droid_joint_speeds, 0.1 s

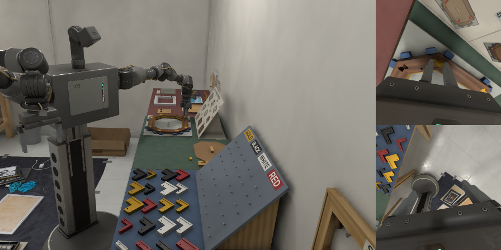R joints 146 46 -132 113 -78 34 146, 449 -373 1172, 0 0 -100, 0 -100 0, 110. L joints 86 104 -136 42 -52 35 -73, 6 876 852, 0 0 -100, 92 -40 0, 23. Torso joints 757. Base. Camera 1445 -761 1643, -61 70 -37, 75 67 5

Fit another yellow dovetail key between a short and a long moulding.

[0.00, 0.00, 0.00, 0.00, 0.00, 0.00, 0.00, 0.00, 0.08, -0.02, -0.18, -0.02, 0.11, 0.06, 0.07, 0.82, 0.000, 0.000, 0.000, 0.00]
